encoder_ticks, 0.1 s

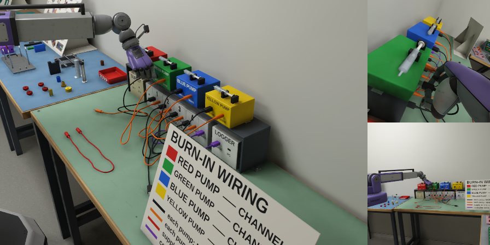R joints -9 86 226 -31 -71 92, 837 47 960, 20 17 -97, 33 -94 -10, 0, tips 18 35 103, 19 60 104, 7 32 70, -8 28 63, -17 31 56. Torso joints 704. Base. Camera 730 -1240 1530, 15 85 -51, 98 -18 -1
1943,3032,226,1698,1245,3091,0,18,35,103,19,60,104,7,32,70,-8,28,63,-17,31,56,704,0,0,2048

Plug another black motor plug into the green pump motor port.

1942,3032,229,1698,1246,3090,0,21,54,91,22,42,92,7,32,70,-9,28,62,-16,31,57,704,0,0,2048
